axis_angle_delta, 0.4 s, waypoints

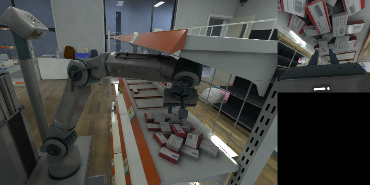R 553 -135 1017, 23 49 -84, -95 31 -8, 35. Base. Camera 291 -561 1280, 22 90 -38, 98 -21 5

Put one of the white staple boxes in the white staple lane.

position: 0.0 0.0 0.0; rotation: -0.56 -0.59 -0.58 0.1; gripper: 4.2
base: 0.0 0.0 0.0
